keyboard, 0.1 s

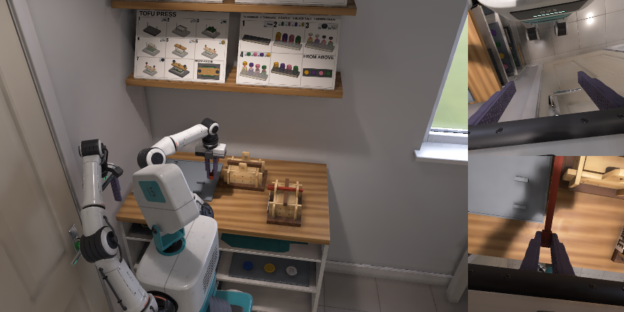R -115 1083 1384, -1 100 1, 99 1 -17, 19. L -450 927 991, 0 100 0, -24 0 -97, 128. Base. Camera 1242, -1 58 82, 100 1 0

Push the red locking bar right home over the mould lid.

R> d26 s9 x19
